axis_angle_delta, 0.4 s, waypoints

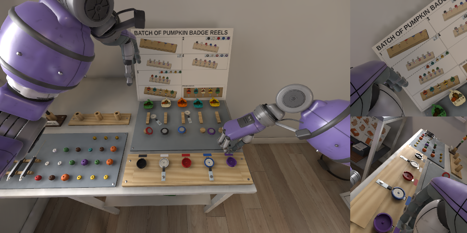R 402 -186 44, -8 -2 -100, -2 100 -2, 9, tips 15 35 124, 23 59 125, 6 59 125, -10 41 59. L 563 125 236, -1 0 -100, -100 0 1, 96, tips 15 12 123, 21 -106 124, 4 -106 125, -13 -107 122. Base. Head 0 50. Camera 177 0 477, 64 0 -77, 0 -100 0

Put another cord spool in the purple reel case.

right position: -7.1 -0.1 -0.1; rotation: -0.06 1.00 -0.03 2.9; gripper: 0.0; thumb: 0.0 0.4 -0.1; index: -0.1 -0.3 -0.1; middle: 0.0 -0.3 -0.1; ring: 0.0 0.0 0.0
left rotation: 0.89 -0.37 0.27 0.1
base: 0.0 0.0 0.0
head: 0.1 0.0
